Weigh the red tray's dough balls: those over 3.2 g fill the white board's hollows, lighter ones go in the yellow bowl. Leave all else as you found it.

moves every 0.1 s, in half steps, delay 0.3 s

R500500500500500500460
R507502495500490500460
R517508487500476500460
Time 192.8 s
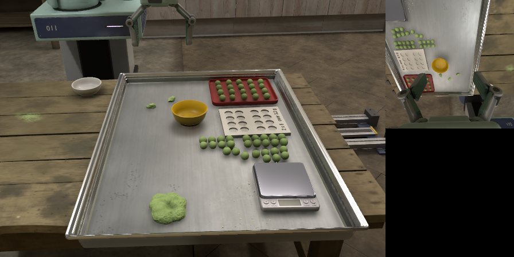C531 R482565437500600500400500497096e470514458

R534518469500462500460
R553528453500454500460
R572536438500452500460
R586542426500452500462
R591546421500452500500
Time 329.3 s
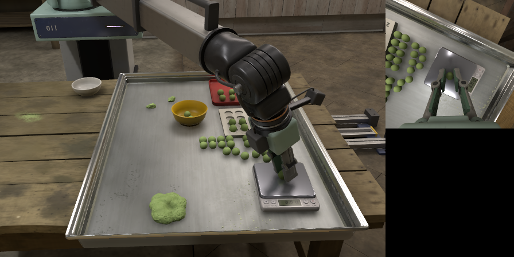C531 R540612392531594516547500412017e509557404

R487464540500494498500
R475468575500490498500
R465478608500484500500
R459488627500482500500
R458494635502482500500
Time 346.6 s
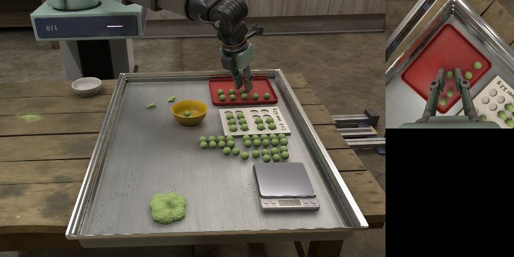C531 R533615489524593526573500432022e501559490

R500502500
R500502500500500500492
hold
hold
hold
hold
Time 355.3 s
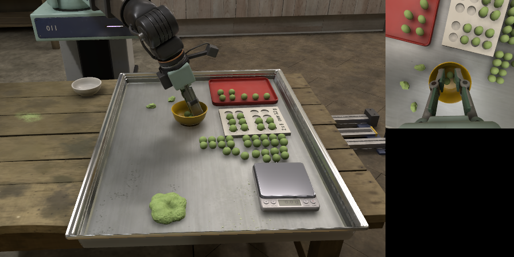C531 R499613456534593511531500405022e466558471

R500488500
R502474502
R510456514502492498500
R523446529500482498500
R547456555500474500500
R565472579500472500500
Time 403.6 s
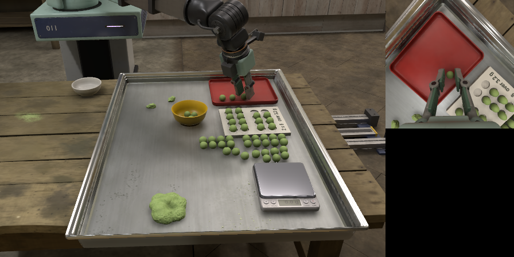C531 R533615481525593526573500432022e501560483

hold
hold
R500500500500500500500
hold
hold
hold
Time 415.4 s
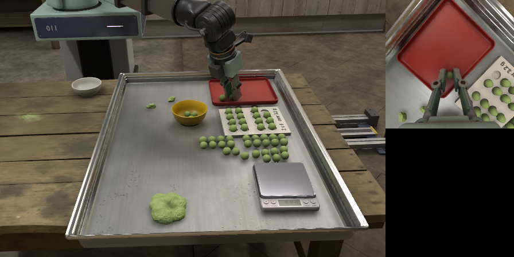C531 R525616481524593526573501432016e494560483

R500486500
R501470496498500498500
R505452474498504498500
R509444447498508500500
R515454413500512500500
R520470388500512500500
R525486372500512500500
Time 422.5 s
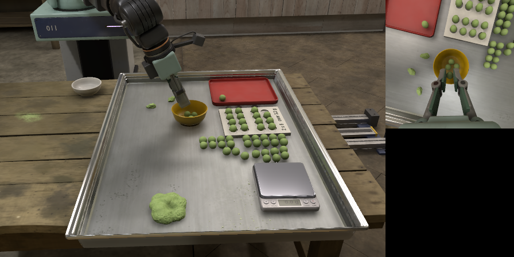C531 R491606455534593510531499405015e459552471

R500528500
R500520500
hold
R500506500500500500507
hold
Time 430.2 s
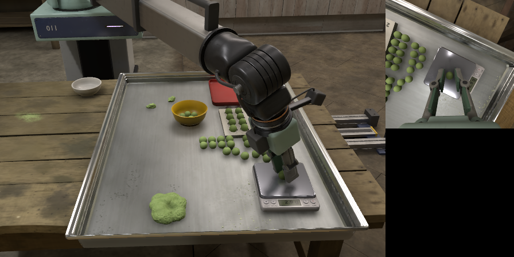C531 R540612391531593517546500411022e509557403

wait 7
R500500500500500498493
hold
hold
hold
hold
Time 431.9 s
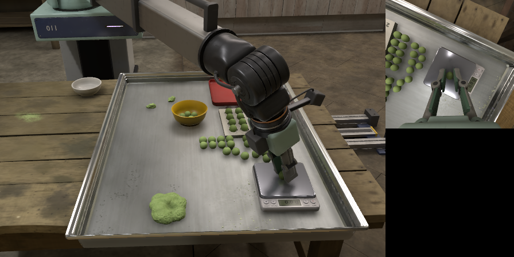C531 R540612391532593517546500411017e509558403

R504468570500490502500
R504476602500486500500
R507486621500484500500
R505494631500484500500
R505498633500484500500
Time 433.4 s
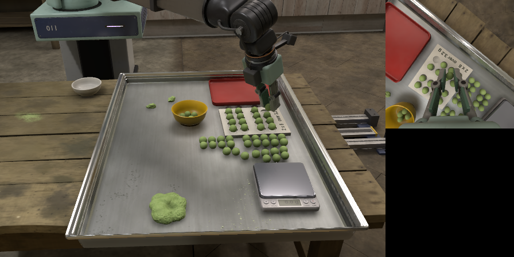C531 R543606453526594524568500427017e512552458

R500512520502490500500
hold
hold
hold
hold
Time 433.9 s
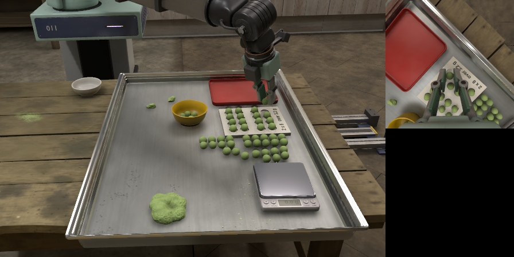C531 R544609462524593526574500432017e513555464

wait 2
R500512500
R500522500
R500528500
R500528500498500498500
R500524500
R500518500
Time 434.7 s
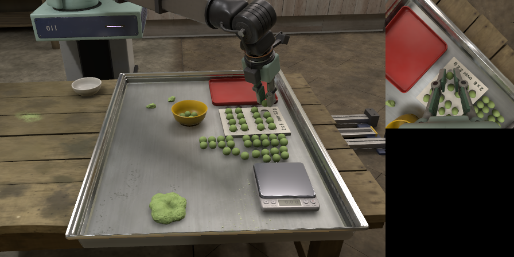C531 R544611462524593527574500433017e513556464

hold
R500504500500500500505
R500502500
hold
hold
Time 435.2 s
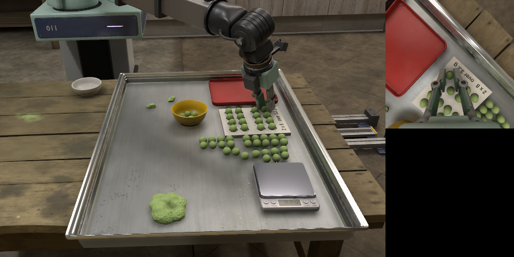C531 R544615462525593526574499433017e512560465

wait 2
R500486500
R501470496500498502478
R504448476497490504500
R506436452493482507500
R508446418490476508500
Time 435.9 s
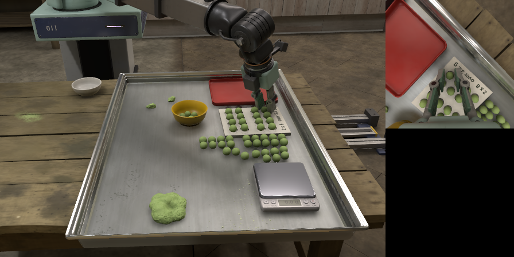C531 R544614462524593526574499433022e513559465

R511462392490472508500
R512482372488472508500
R514492364488472508500
R514496364486472508500
R514500362486472508500
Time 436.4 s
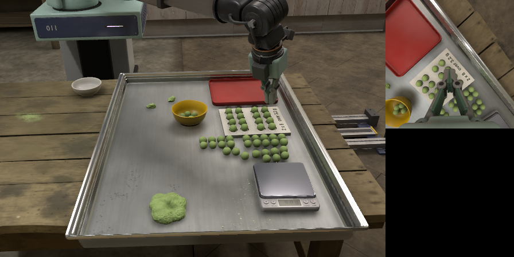C531 R545604448517596524582500443000e519549451

R514500362487470506500
R514502362487470506500
R512500364487472506500
R512500364485472505500
R514500364485472503500
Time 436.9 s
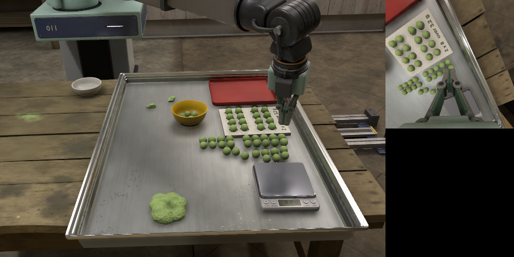C531 R548604424508598519591500459000e527548432

R514502364485472503500
R512506364485472503500
R511512370486472502500
R511526390484472501500
R507536416486472502500
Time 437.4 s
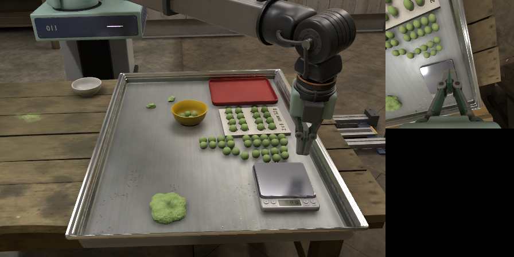C531 R551604393502600510598500480000e535547405

R503540448488480500500
R501534472
R500522488
R501512496
hold
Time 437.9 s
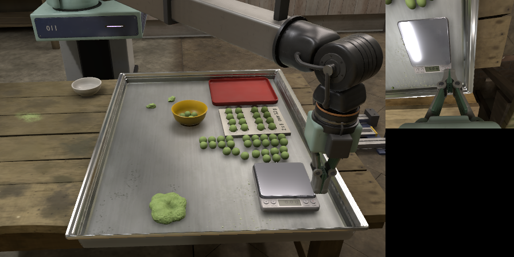C531 R552610375500600501600500498000e537553394

hold
hold
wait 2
R500502500
R500508500
R500512500500502500500
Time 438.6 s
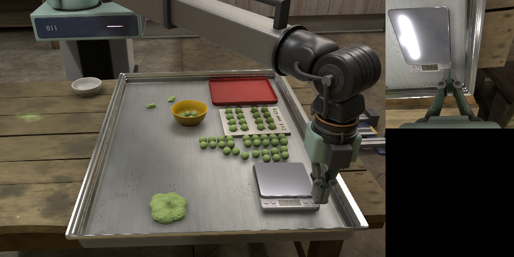C531 R552612374500600500600500499000e537554394

R500514498
R500512498
R500510500
R500508500
R500506500
R500506500
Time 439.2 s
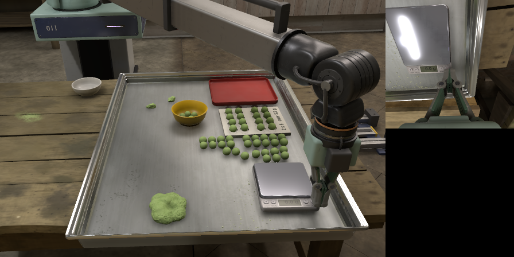C531 R552614374500600500600500498000e537556394

hold
R500506500
R500502500
R500496500
R500490500
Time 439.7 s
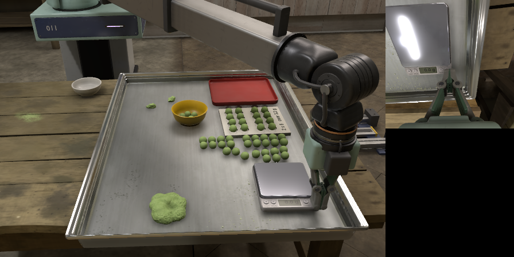C531 R552615374500600500600500498000e537557394

R500486500
R500486500
R500484500
R500488500
R500492500
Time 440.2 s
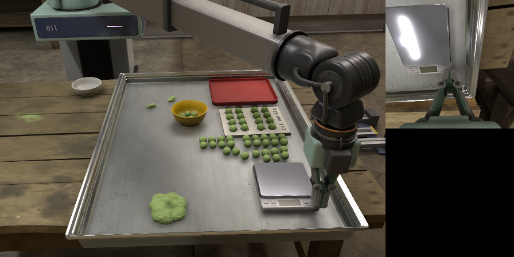C531 R552614374500600500600500498000e537556394

hold
hold
R500488500
R498474502502500500540
R492450513502500500540
R484430524500500500540
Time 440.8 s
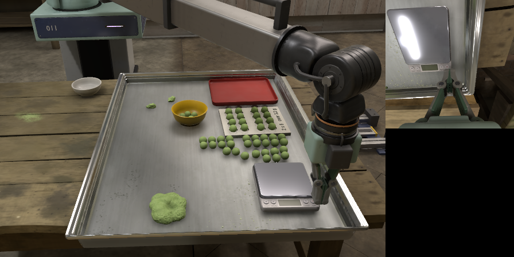C531 R552612374500600500600500498000e537554394

R475412536500500500540
R470406543500500500540
R472414542500500500540
R475426536500500500526
R483448525
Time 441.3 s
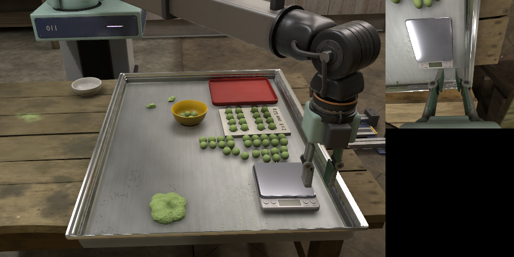C531 R550602377500600500600500498038e535545397

R487464516
R492480509
hold
hold
hold
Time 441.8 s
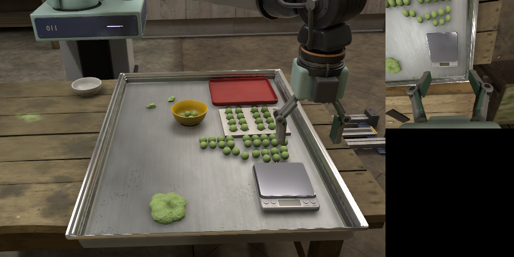C531 R545588383500600500600500498080e531533403

hold
hold
hold
hold
hold
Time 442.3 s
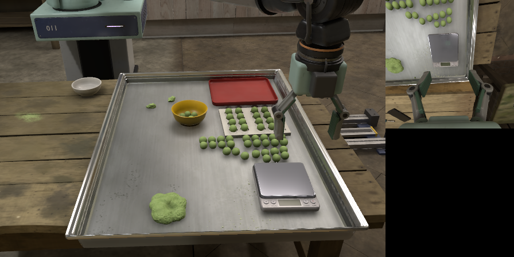C531 R545587384500600500600500498080e530532404

hold
hold
hold
hold
hold
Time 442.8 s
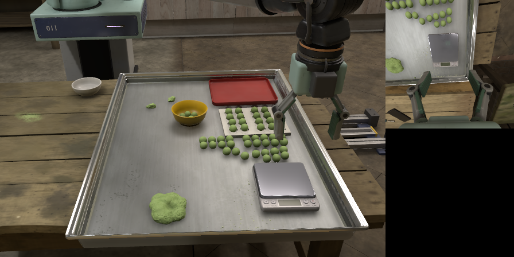C531 R545587384500600500600500498080e530532404

done
